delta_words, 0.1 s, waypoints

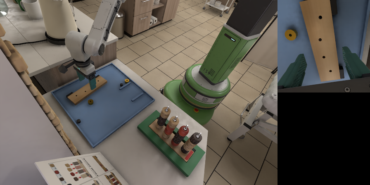R -193 578 521, 1 100 0, -78 1 62, 74. Base. Camera 1366, 8 77 64, 99 -11 0

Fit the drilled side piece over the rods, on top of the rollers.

R left 1 down 4 near 1 tipaway 0 B500500500
